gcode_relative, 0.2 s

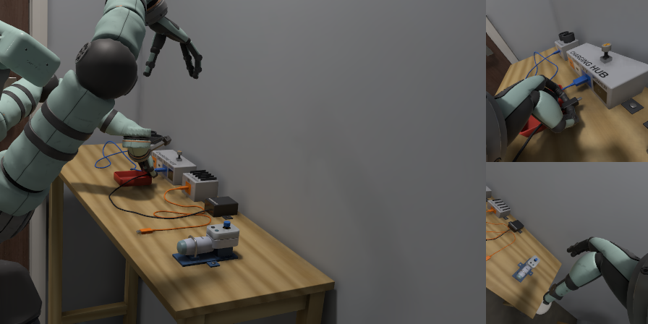R 456 -100 428, 0 0 -100, 100 0 0, 81, tips 13 -10 103, 18 89 104, 3 90 105. L 642 434 26, 47 1 -89, 2 -100 0, 3, tips 16 -27 90, 15 -48 91, 5 -38 53. Base. Camera -43 -1273 614, 49 83 -27, 87 -48 9

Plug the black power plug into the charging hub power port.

T2 G91 G1 X15.9 Y0.2 Z-2.0 A0.4 B0.1 C-1.6 S0.0
T2 M100 (thumb) 0.0 -1.0 -0.5
T2 M100 (index) 0.0 1.0 -0.5
